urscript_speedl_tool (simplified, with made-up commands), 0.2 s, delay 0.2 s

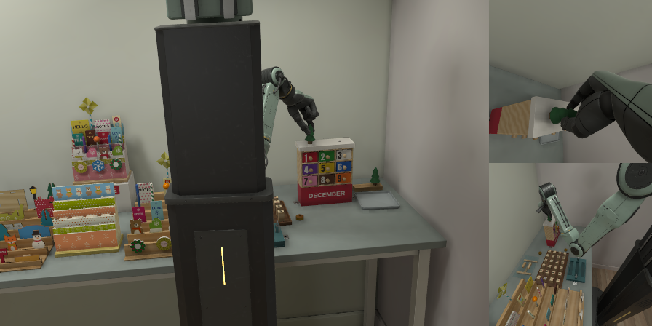R 219 483 1731, 40 90 -19, 51 -4 86, 6, tips 20 40 148, 21 76 150, 8 54 76, -13 52 68. Base. Camera 781, -2 33 94, 100 5 0

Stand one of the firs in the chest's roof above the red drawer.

speedl(in_tool([0.000, 0.000, 0.000, 0.00, 0.00, 0.00]), a=5)
rq_move(216)
set_thumb([-0.003, -0.041, 0.000])
set_index([-0.005, 0.031, -0.002])
set_middle([0.000, -0.010, 0.020])
set_ring([0.000, -0.010, 0.025])
set_base([0.000, 0.000, 0.00])
